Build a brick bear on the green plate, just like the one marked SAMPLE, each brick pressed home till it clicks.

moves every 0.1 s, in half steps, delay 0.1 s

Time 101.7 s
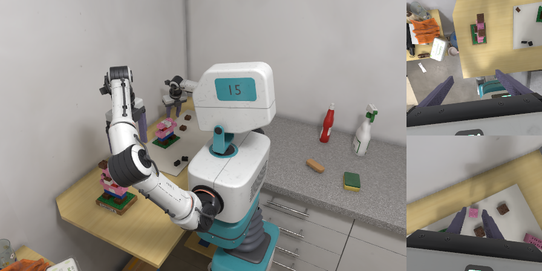C533 R453733660484594530587499549047e530672603 L437655469500600500546500589128e453616401

hold
hold
R500510500
R500520502500502500500
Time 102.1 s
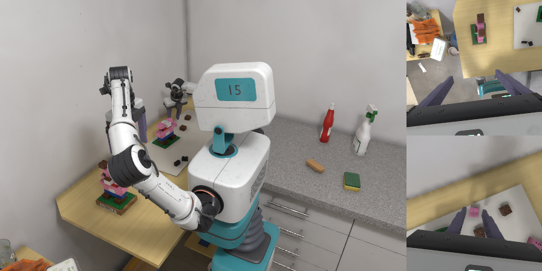C533 R453735660482594529586500551047e531673604 L437655469500600500546500589128e453616401

R500528502
R500528500
R500522498
R500516500500500500460
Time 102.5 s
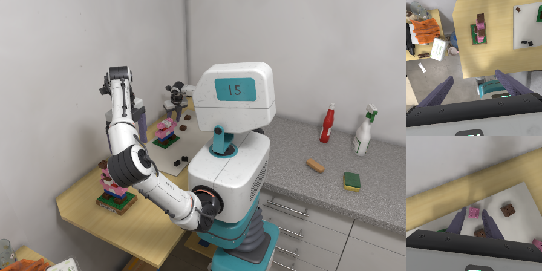C533 R453740660483594529586500551047e531675604 L437655469500600500546500589128e453616401

R500510500500500500460
R500506500500500500460
R500502500
hold
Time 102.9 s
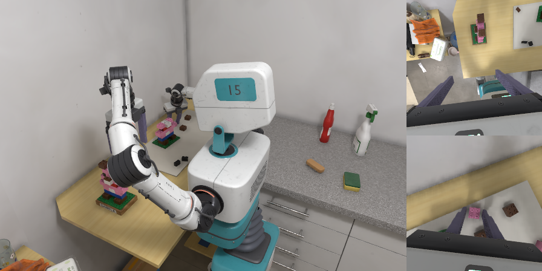C533 R453743660483594530586500551047e531676604 L437655469500600500546500589128e453616401

R500500500500500500469
hold
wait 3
R498474500
R498446498500496500500e500472498
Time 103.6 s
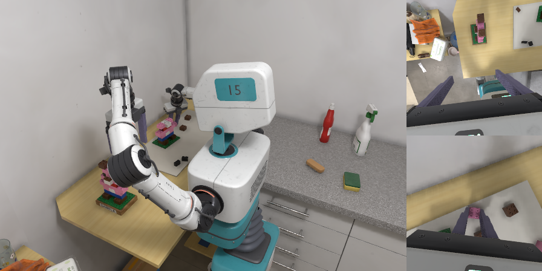C533 R453742660483594530586500551030e531676604 L437655469500600500546500589128e453616401

R496414492500488500500
R497394482500482500500
R491390462500478500500
R486400439500474498500
